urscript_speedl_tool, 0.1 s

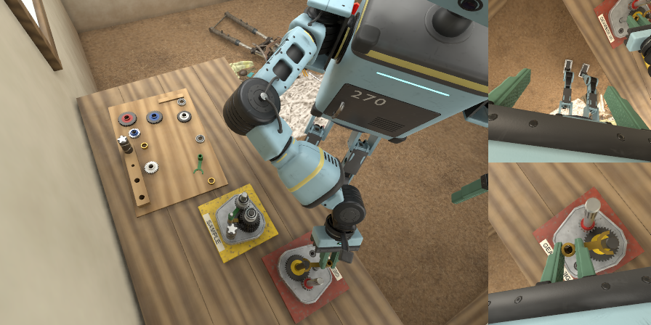R 292 729 94, 3 87 -50, -100 0 -6, 17. L 517 443 161, 0 100 0, -94 0 34, 110. Base. Camera 1624, 8 88 47, 100 -9 0

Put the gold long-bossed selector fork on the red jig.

speedl(in_tool([-0.010, 0.000, 0.019, 0.00, 0.00, 0.00]), a=5) # right
rq_move(254) # right
speedl(in_tool([0.000, 0.000, 0.000, 0.00, 0.00, 0.00]), a=5) # left
rq_move(0) # left
set_base([0.000, 0.000, 0.00])
